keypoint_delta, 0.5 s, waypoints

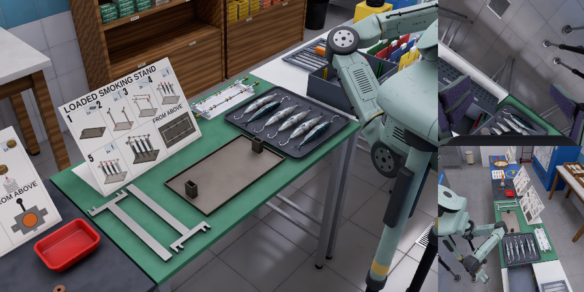R 684 742 1296, -6 100 7, -8 7 -99, 120. Base. Camera 947, -2 61 79, 100 2 0

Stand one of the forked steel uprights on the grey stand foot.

B500513523
